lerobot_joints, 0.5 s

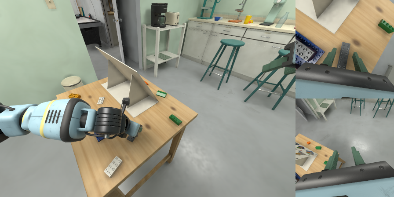R joints 132 64 -66 124 -112 95 61, 535 -324 339, 73 -11 -68, -14 -99 0, 42. L joints 111 39 -93 123 -133 73 69, 509 96 42, 49 -19 -85, -36 -93 1, 52. Torso joints 313. Base. Camera 226 7 480, 74 7 -67, 9 -100 0
{"right_j1.pos": 132.4, "right_j2.pos": 64.4, "right_j3.pos": -65.9, "right_j4.pos": 124.0, "right_j5.pos": -112.2, "right_j6.pos": 94.9, "right_j7.pos": 61.4, "right_grip.pos": 39, "left_j1.pos": 110.9, "left_j2.pos": 39.2, "left_j3.pos": -92.9, "left_j4.pos": 123.1, "left_j5.pos": -133.1, "left_j6.pos": 72.9, "left_j7.pos": 68.8, "left_grip.pos": 47, "t1.pos": 312.8, "forward.pos": 0.0, "left.pos": 0.0, "turn_left.pos": 0.0}

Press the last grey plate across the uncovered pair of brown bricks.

{"right_j1.pos": 132.4, "right_j2.pos": 64.4, "right_j3.pos": -65.9, "right_j4.pos": 123.9, "right_j5.pos": -112.2, "right_j6.pos": 94.9, "right_j7.pos": 61.4, "right_grip.pos": 39, "left_j1.pos": 107.9, "left_j2.pos": 38.9, "left_j3.pos": -94.0, "left_j4.pos": 122.1, "left_j5.pos": -136.9, "left_j6.pos": 71.3, "left_j7.pos": 69.3, "left_grip.pos": 47, "t1.pos": 312.7, "forward.pos": 0.0, "left.pos": 0.0, "turn_left.pos": 0.0}
